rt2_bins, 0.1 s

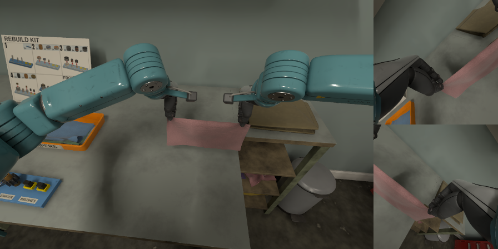R 550 -104 192, 1 0 -100, 100 0 1, 0, tips 15 34 125, 20 46 124, 5 45 125. L 549 105 191, 1 1 -100, -100 -1 -1, 0, tips 15 -34 124, 21 -46 124, 4 -45 124. Base. Head 7 45. Camera 159 10 539, 71 9 -70, 12 -99 0

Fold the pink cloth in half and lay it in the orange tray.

0 123 128 128 128 128 128 255 128 128 128 128 128 128 128 128 128 124 128 128 128 128 128 255 128 128 128 128 128 128 128 128 128 128 128 128 128 128
